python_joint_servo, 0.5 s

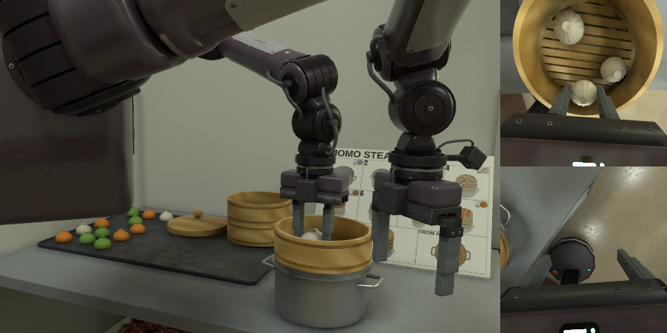R joints 113 39 -116 106 -75 14 154, 473 -178 182, 0 0 -100, 0 -100 0, 110. L joints 109 19 -115 100 -68 15 28, 461 53 152, -1 0 -100, 62 -79 0, 41. Torso joints 764. Base. Camera 61 -628 400, 37 92 -15, 93 -38 1
right.servo_j([1.980, 0.683, -2.026, 1.845, -1.303, 0.249, 2.694])
right.gripper.move(0.110)
left.servo_j([1.910, 0.326, -2.015, 1.748, -1.185, 0.260, 0.496])
left.gripper.move(0.041)
torso.move(0.764)
base.move(0.000, 0.000, 0.000)

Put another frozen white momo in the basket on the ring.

left.servo_j([1.893, 0.326, -2.023, 1.746, -1.173, 0.240, 0.495])
left.gripper.move(0.031)
